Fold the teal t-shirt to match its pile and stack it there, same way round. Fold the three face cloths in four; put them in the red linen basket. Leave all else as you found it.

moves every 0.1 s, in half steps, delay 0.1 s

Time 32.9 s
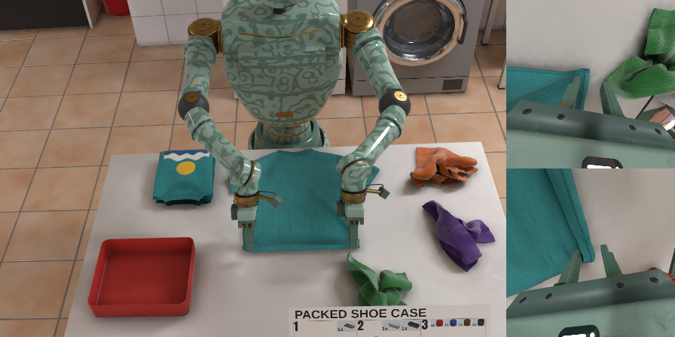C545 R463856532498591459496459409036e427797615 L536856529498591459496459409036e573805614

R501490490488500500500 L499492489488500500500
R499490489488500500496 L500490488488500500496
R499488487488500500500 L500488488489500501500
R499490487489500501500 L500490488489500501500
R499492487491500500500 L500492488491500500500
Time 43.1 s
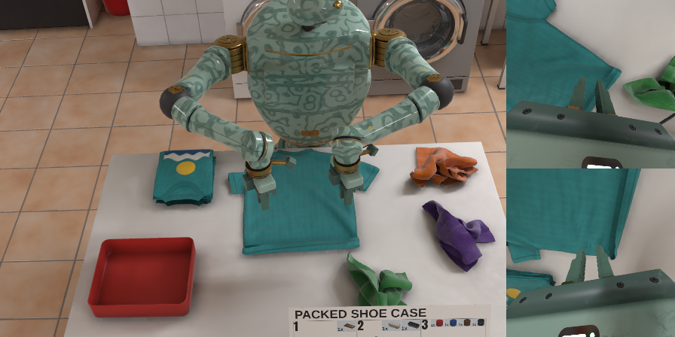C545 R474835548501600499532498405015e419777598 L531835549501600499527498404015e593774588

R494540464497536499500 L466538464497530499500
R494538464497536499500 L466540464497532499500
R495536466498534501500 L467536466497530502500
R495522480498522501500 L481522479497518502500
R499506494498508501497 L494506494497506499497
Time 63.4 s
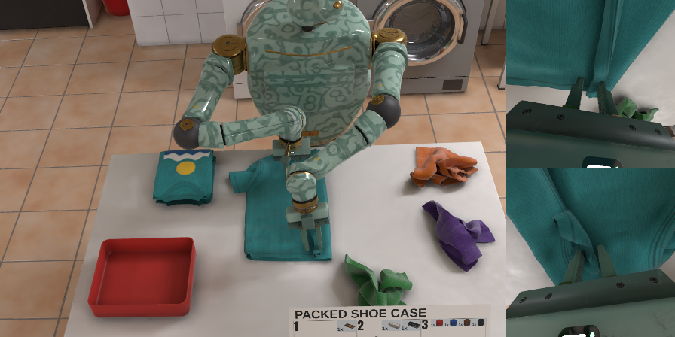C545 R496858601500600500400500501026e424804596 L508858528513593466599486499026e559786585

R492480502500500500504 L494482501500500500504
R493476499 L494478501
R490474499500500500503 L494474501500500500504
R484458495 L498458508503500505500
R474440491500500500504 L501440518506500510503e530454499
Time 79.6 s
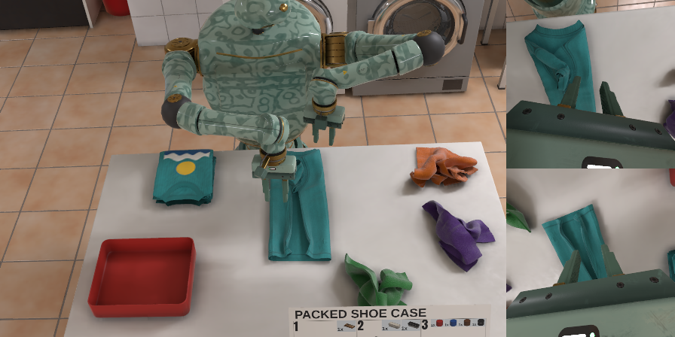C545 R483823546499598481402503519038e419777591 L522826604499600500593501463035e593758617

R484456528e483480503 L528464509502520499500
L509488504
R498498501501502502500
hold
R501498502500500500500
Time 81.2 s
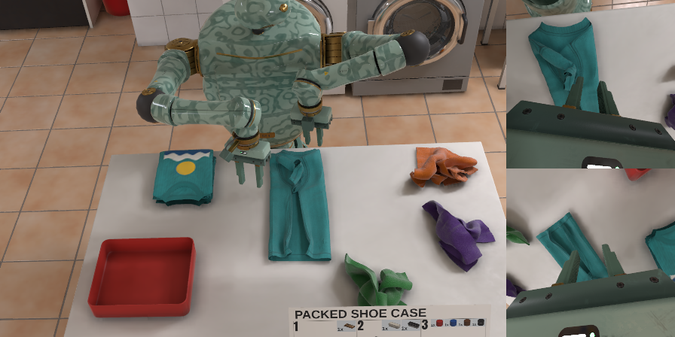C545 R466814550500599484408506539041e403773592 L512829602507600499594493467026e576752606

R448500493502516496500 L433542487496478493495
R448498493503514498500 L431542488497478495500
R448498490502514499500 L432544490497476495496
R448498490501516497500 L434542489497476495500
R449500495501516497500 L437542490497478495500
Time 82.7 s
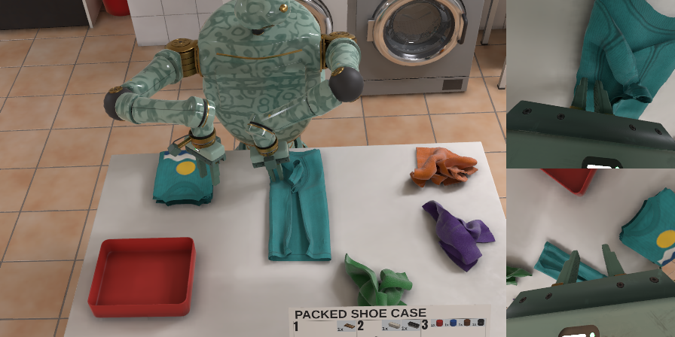C545 R439814557500600491430507571041e380776600 L485859598517599499599483499013e534764589

R501498502 L505502502500500500509
L510502501500500500518
L512500500501500502500
L512502500501500502509
L512502500
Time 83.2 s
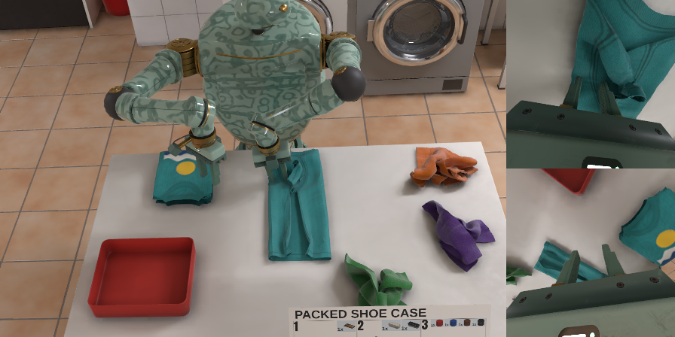C545 R439813557500600491430507571041e380776600 L486859598516599499599484499031e536764589

L512502500500500500510
L514502501
L514502501501500502510
L514502501
L512504500501500502510
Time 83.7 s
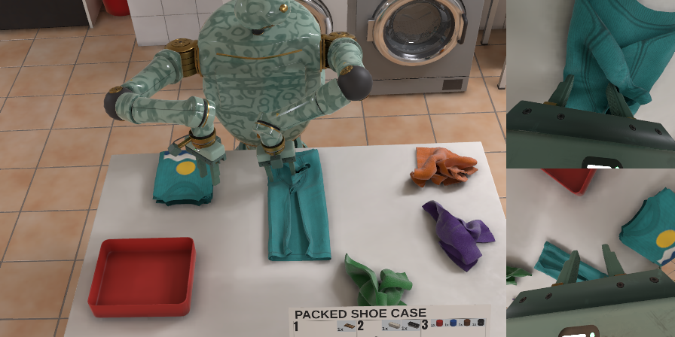C545 R439813557500600491430507571041e380776600 L489858598514599499599486499060e541763589

L513502499
L514502501499500503512
L514502501
L514504501501500502512
L516502500501500502500
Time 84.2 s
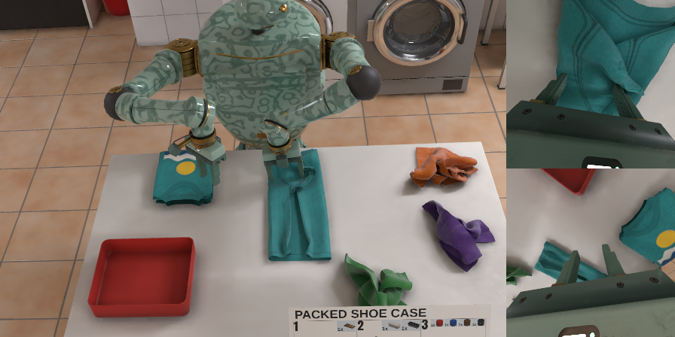C545 R440813557500600491430507571041e380776600 L493859598511599499599489499092e547764590

L516502500501500502512
L514502501501500502500
L514502501
L510502501500500500500
hold
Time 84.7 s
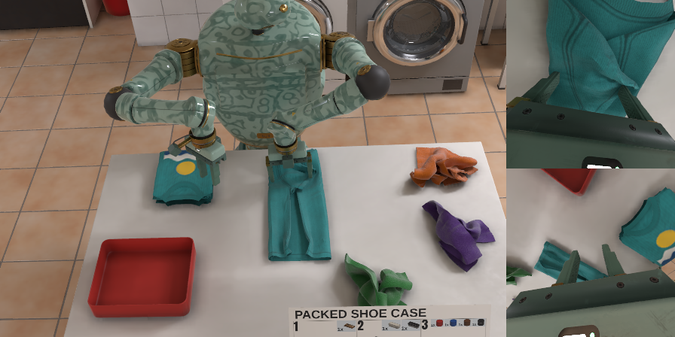C545 R439814557500600491430507571041e380776600 L496859597507600500600493499105e552764590

hold
hold
R504504511502508499500 L505480502500502500496
R509508520502514499500 L507460501500502500491
R511510524502516499500 L505450502499500503500
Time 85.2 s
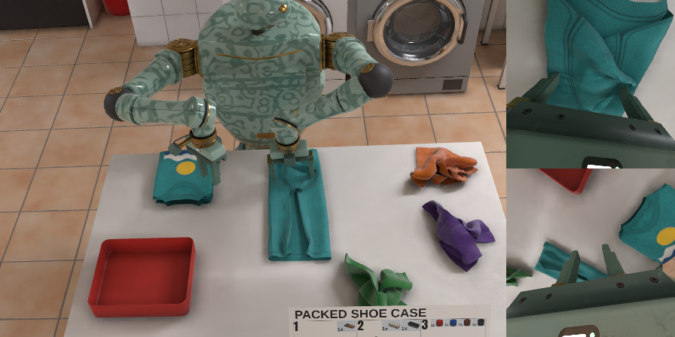C545 R440814558500600492433506574041e380777600 L497856597506600500600494498097e554763591

R509510525502516499500 L504450502499502503494
R509510527504518500500 L507448505501512502500
R508508530504520500500 L510446506502524503490
R507506533503520498500 L511448507500530504500
R506506531503520498500e497520499 L512448509500530504489
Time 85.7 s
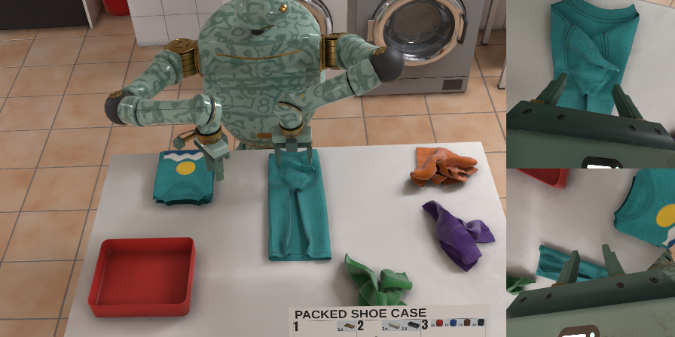C545 R443817565500600494446505584041e380779599 L499842598503600500599497486080e561755596

R506508531503520498500 L510446510502530503500
R505506529502518499500 L509452508502530503500
R504504519503510501500 L506470506501518502500
hold
L500500500500500500500
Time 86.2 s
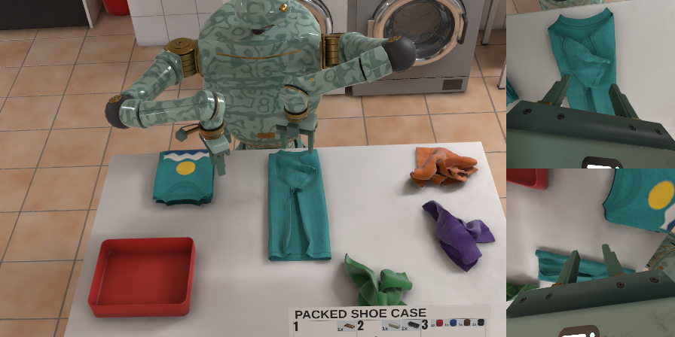C545 R444819572500600496459503591041e379783599 L501831600500600500593500464069e569752602

hold
R499498503 B499501500
B493505500
B482512500
B471519500
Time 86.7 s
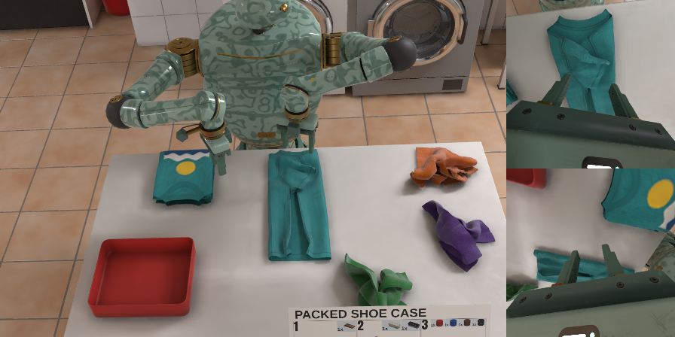C545 R445819573500600497459503591041e380783600 L502831601500600500593500464069e570752603

L504496507 B465523500
B465522500
B472518500
B483511500
hold
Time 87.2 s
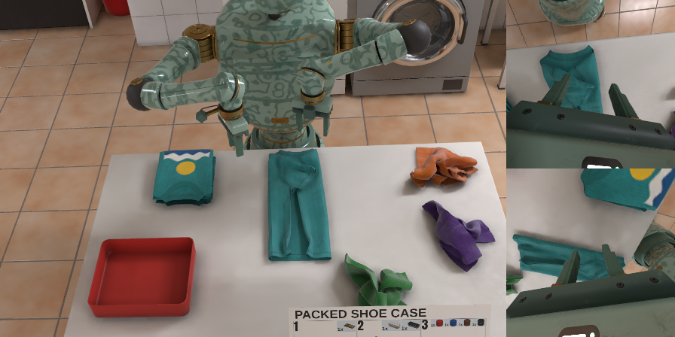C545 R457818590500600496459503591041e392783617 L514831619500600500593500464069e582752619

hold
hold
hold
hold
hold
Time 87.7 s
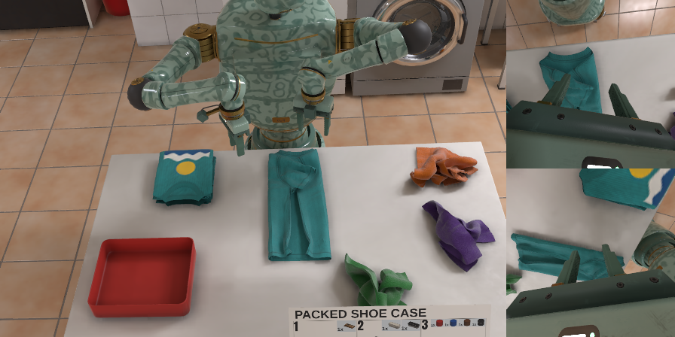C545 R457818590500600497459503591041e393783618 L515831619500600500593500464069e583752621

hold
R511508515500506500500 L499502503500516500497
R521516529500510500500 L499506507500530500493
R524520535502512499500 L499508507500534500500
R524520535502514499500 L500510504500536500496
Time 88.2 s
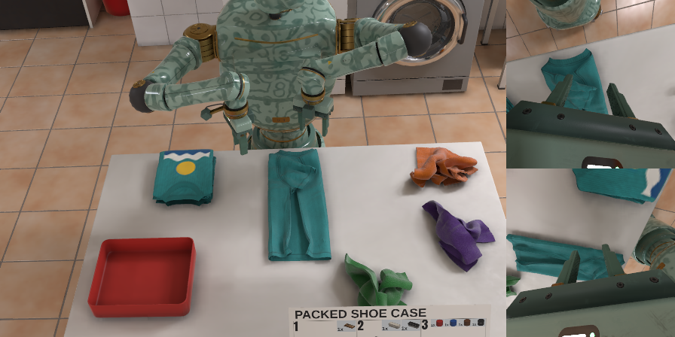C545 R460821594500600497463503593041e394785617 L514832620500600500587500451062e583753620

R526520534502514499500 L498508505500536500500
R526520534500512500497 L499508507500536500496
R524522535500512500500 L499508507500536500500
R524522535502512499500 L499508507500534500497
R526520534502512499500 L499508507500534500500
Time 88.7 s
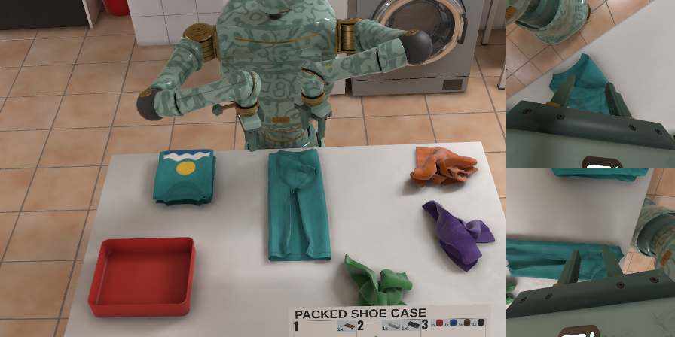C545 R467827603500600498475502597038e398791615 L514834621500600500566500425051e583758618

R526520534502512499500e519510494 L499508507500536500496
R524520535502514499500 L498508505501536502500
R524520535502514499500 L498508505499536503496
R524520535502512499500 L501508506498534501500
R524520535503512501500 L501508506500534500496
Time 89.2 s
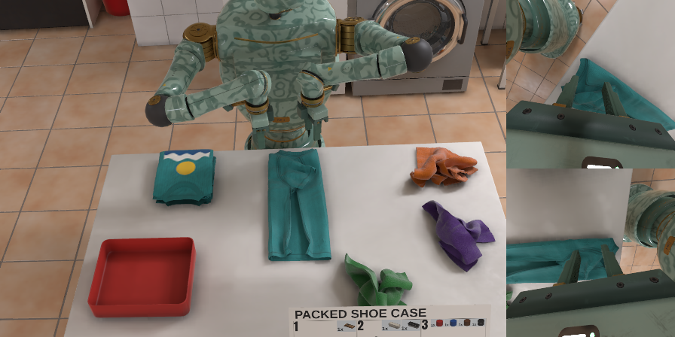C545 R474833612500600499487501599038e404796613 L514837622500600500537500407043e584763616

R525520532500512500500e527514494 L498508505500536500500
R525520532500512500500e524508493 L498508505500536500497
R524520535502512499500e525514495 L499508507500534500500
R523518533502512499500 L499508507500532500500
R514512520502508499500 L498504505500520500500
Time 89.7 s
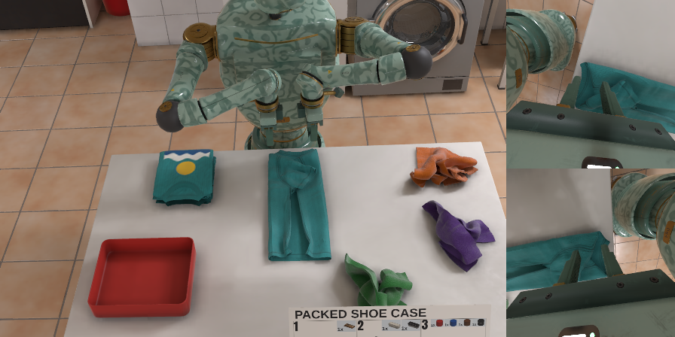C545 R481839621500600500499500600038e411800611 L514839624500600500505500400036e584768614

R504504507
hold
L500500500
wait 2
R502530499498500501500 L500530500497500499500
R503562498496500500500 L500562500496500500500
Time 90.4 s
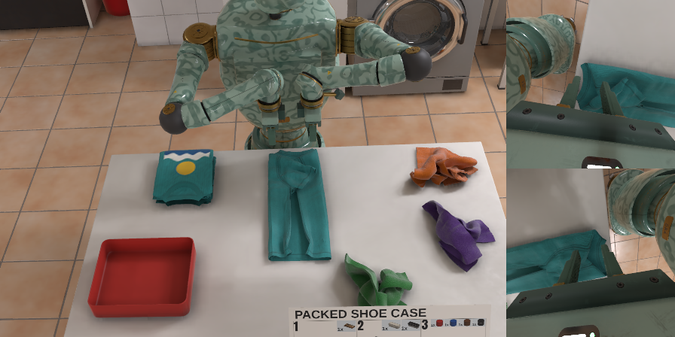C545 R482840623500600500502500600038e413802611 L514840624500600500499500400036e583769614

R503574498496500500500 L499574498496500500500
R503568498495500498500 L497566499496500500500
R503548498 L498546501
R500526500 L501524502
R500516500 L500514500
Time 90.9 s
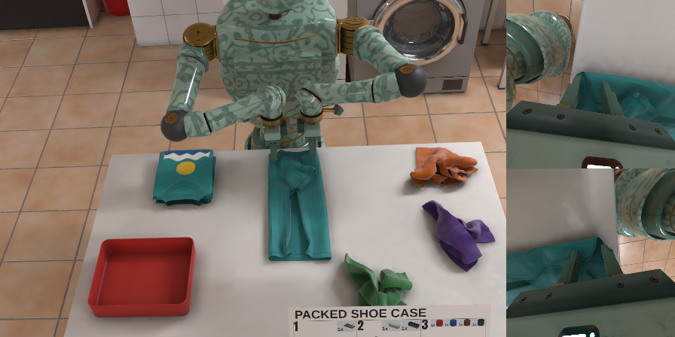C545 R483856622500600497501503600038e412812614 L513857624500600497499497400036e581781610

R501514502 L500512500
R501514502 L500512500
R500514500 L501512502
R498508501 L499508503
hold
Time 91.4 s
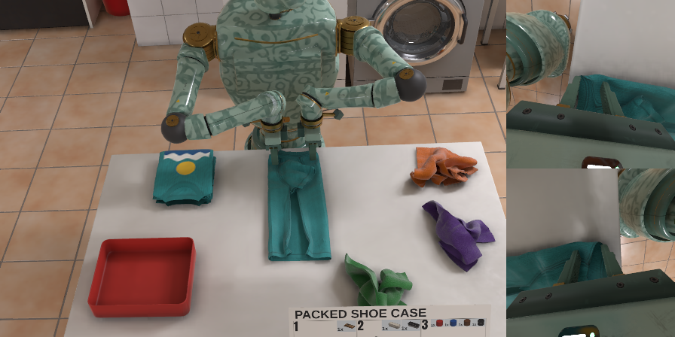C545 R483861622500600497501503600038e412815615 L514860623500600497499497400036e581784610

R500504500
hold
R500504500501500502495 L501504502501500502497
L500504500
R499504498500500500497 L500504500502500499496
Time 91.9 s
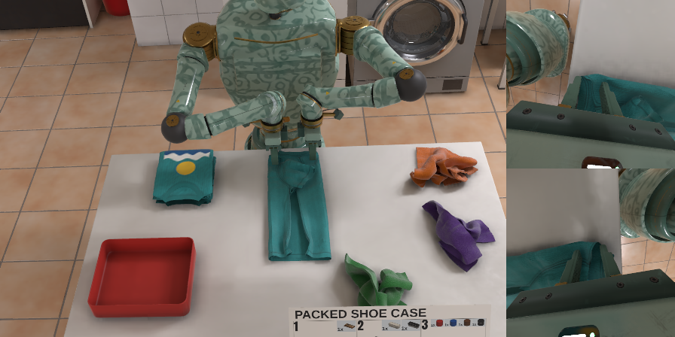C545 R483861622500600496501504600033e412815615 L513860623500600496499496400034e581784610

L500504500
R499504498503500501496 L500504500502500499496
L501504497
R499504498500500500496 L501504497503500501496
R501504497500500500500
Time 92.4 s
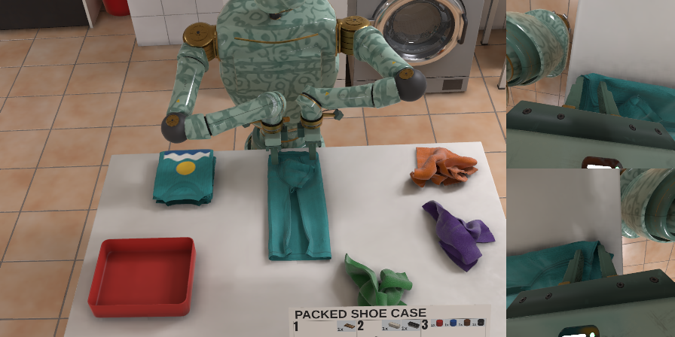C545 R483861621500600496501504600024e412815615 L513860623500600496499496400023e581784610

R501504497501500502496 L500506500500500500496
L501506497
R499504498502500499497 L501504497502500499496
R498504497
R499504498500500500496 L501506497500500500496
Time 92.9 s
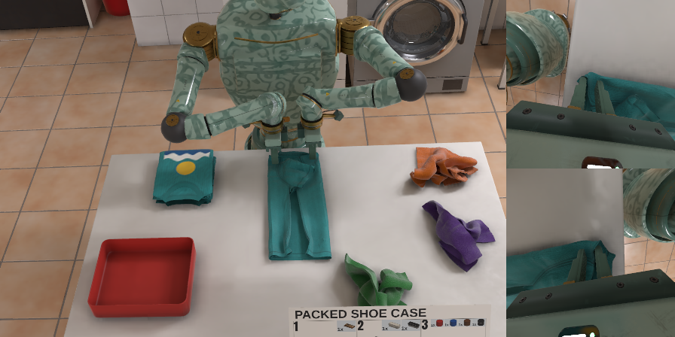C545 R483861621500600496501504600017e412814615 L513860622500600496499496400016e581784610

R501504497
R501504497500500500496 L502506499502500499496
L501506497
R499504498503500501497 L501506497500500500497
R500504496 L501506497
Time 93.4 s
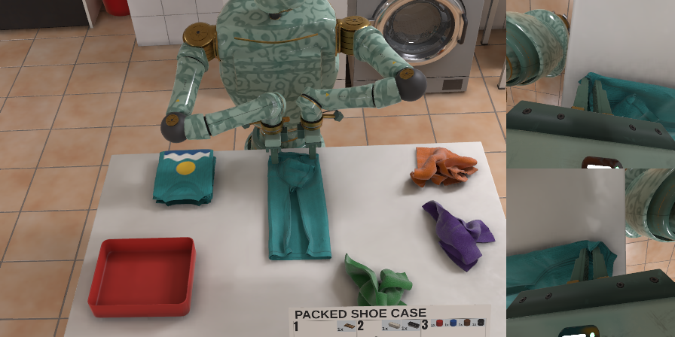C545 R483861620500600496501504600005e412814615 L513860621500600496499496400007e581784610

R500504496500500500500 L501506497500500500497
L500506496
hold
R500504496 L502506495
hold
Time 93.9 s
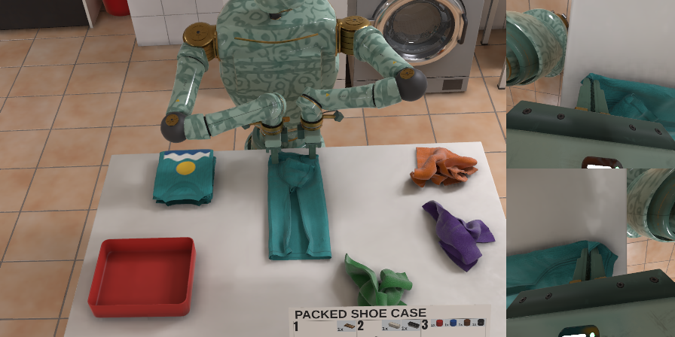C545 R483861619500600496501504600005e412814615 L513860621500600496498496400003e581784610

L501506497500500500490
hold
hold
R499484494 L502486495
R500464491 L501466490
R500454491500500500495 L500454491
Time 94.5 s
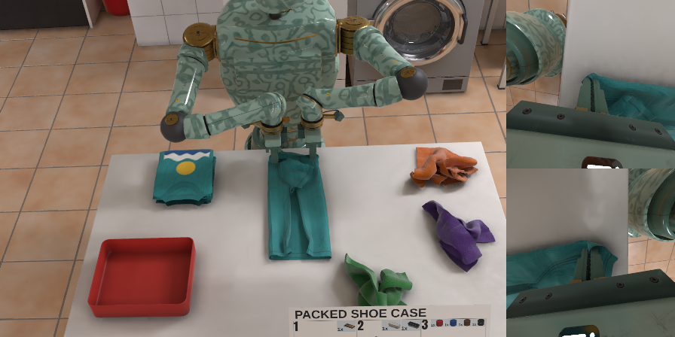C545 R483858618500600496501504600003e411813614 L514858620500600496499496400003e582783610

R500450491498500501500 L500452491
R500454484 L500454484e507474508
R502458478497500499500 L500458475497500499500
R500460475 L500460472
R500458475497500499500 L499458473496500500500
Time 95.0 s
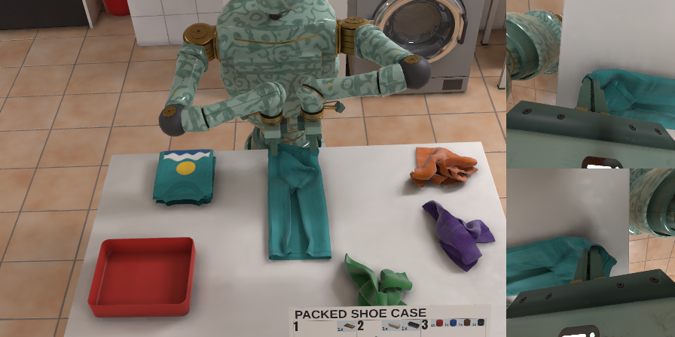C545 R483846613500600495501505600003e412805612 L514846615500600495498495400003e583775612

R500462468496500500500 L500462468
R500466463 L501466461496500500500
R500466459496500500500 L499468457496500500500
R500468459494500501500 L499468457496500500500
R500472456494500501500 L499472454496500500500
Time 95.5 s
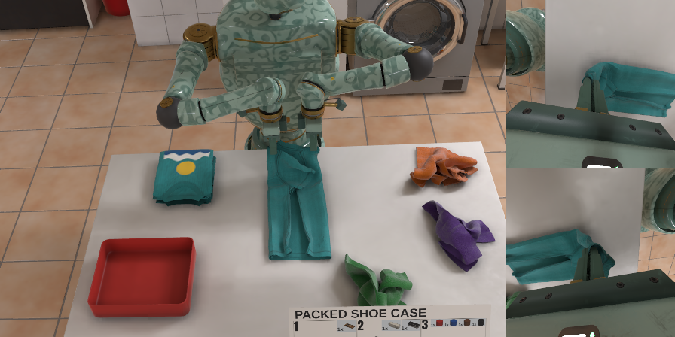C545 R483836604500600492501508600003e412796611 L513836605500600492499492400003e585769614

R500476452496500500500 L499476450496500500500
R501478449495500498500 L499478445493500499500
R501478449493500499500 L499478445493500499500
R500482447493500499500 L499482445493500499500
R499488445493500499500 L500488443493500499500
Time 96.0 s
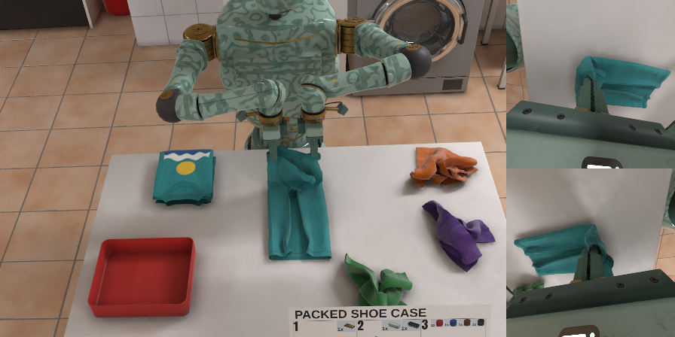C545 R483830590500599487501513599003e413790610 L513829590500599487498487401003e583768614

R500490443494500501500 L499492441494500501500
R500490443494500501500 L499492441494500501500
R501494444493500499500 L500494443493500499500
R501500444493500499500 L500500443491500500500
R500504443493500499500 L499504441
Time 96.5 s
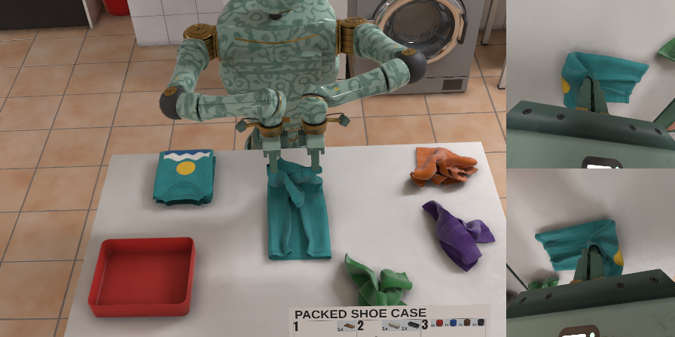C545 R483828574499598482501518598003e416787609 L513827574500598482498482402003e580769612

R500504443493500499500 L499504441494500501500
R500508447493500499500 L500508443491500500500
R501512449493500499500 L500512447
R501516449493500499500 L500514447494500501500
R499518450 L498516448493500499500
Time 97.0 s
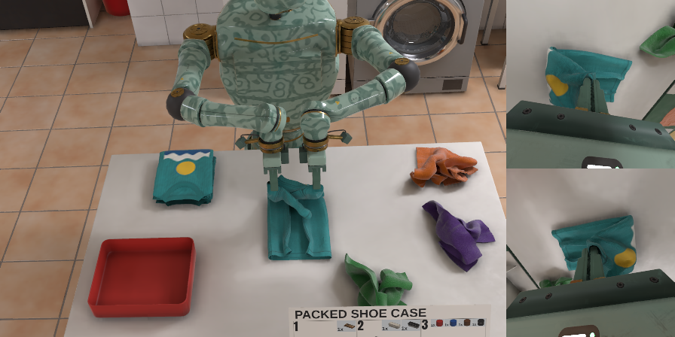C545 R482831559499597477501523597003e421787609 L513830558500597478499478403003e575774609

R501520453495500498500 L498522453493500499500
R501524458493500499500e520506498 L499524457494500501500
R501526461 L499526457494500501500
R500524463496500500500 L499524462494500501500
R502514478 L499514478496500500500
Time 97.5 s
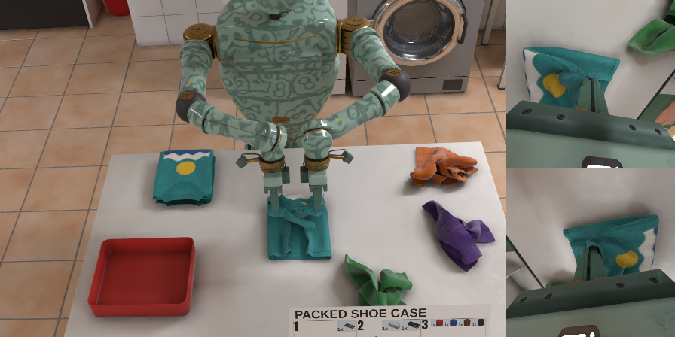C545 R482837546499596473501527596003e427790608 L513837545499596473499473404003e569781606

hold
hold
R499498503
L500500500
hold
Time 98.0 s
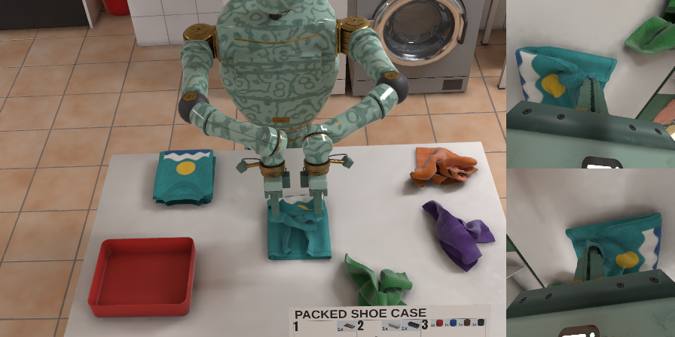C545 R482839544500596472501528596003e429791608 L513838543500596472499472404003e568783606

hold
hold
R500514488 L500514488
R501530474497500499500 L502528476
R503538469 L504536470497500499500
R500534472 L503534473
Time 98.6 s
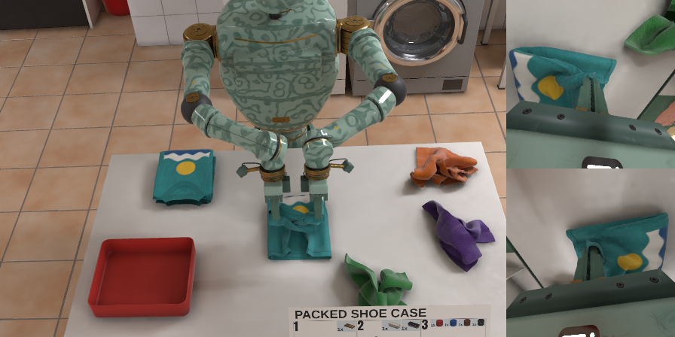C545 R482843541500596472501528596003e433794608 L513842540500596472499472404003e565787605

R501528481 L502528483498500501500
R500526488500500500500 L501524490501500502500
R500524491503500501500 L501524493
R502524492503500501500 L500524491502500499500
R502524492503500501500 L501524493502500499500
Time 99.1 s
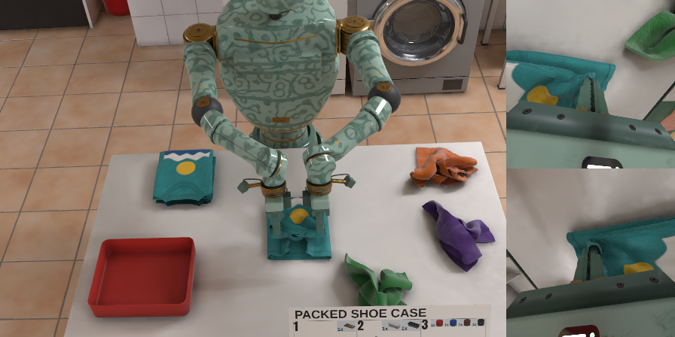C545 R482850536500596473501527596003e438797609 L514850536499596472499472404003e562791604

R501522493 L502522495503500501500
R501514497 L500512496
hold
R498498501500500500500 L501500502
hold
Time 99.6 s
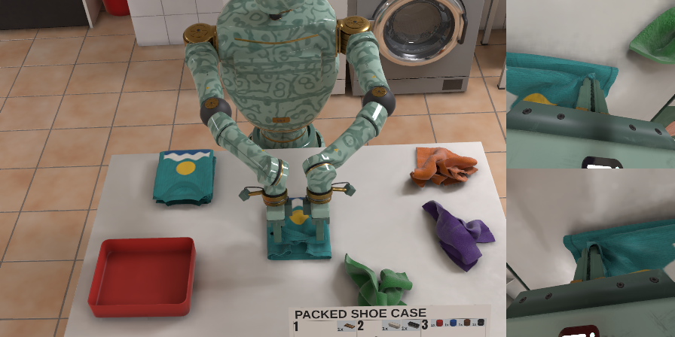C545 R483855535499597474501526597003e443798610 L513854534499597474498474403003e559794604

hold
R499500498497500499500 L502500495
R498502497493500499500 L503502489497500499500
R497504495493500499500 L502502487
R497504495493500499510 L502502487497500499510
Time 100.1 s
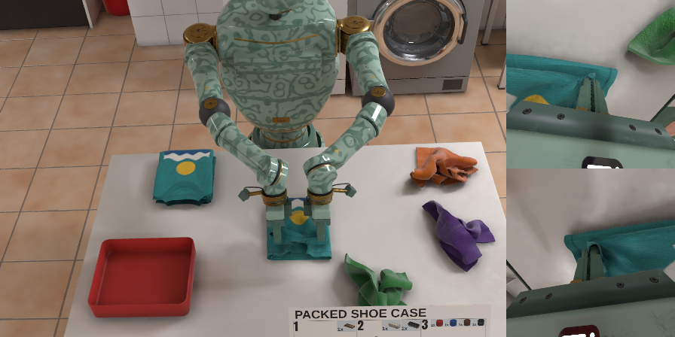C545 R482855534500596472501528596003e442799610 L514855533499597474498474403003e559794604

R499500494493500499507 L503500489496500500506
R499498494493500499505 L501498490493500499505
R501498493491500500500 L501496493493500499500
R501498493492500502512 L499496494494500501510
R501496493494502501500 L501496493493500499500
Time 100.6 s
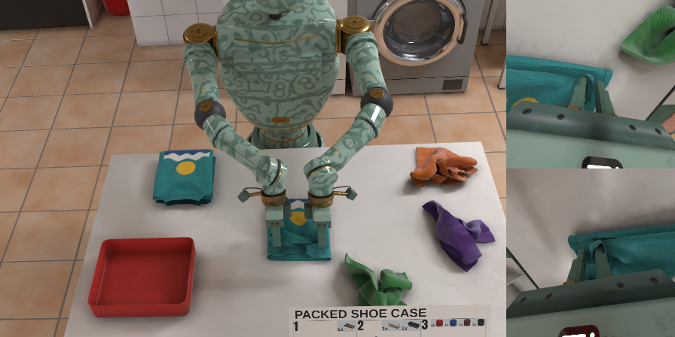C545 R482856532500594465501535594017e439800609 L514855530499595470498470405017e558795604

R502494495493500499500 L501494493493500499500
R501482497493500499500 L501482497
R498472501496500500503 L500470500496500500503
R500464504497500499500 L499464503
R501464506497500499500 L500466504
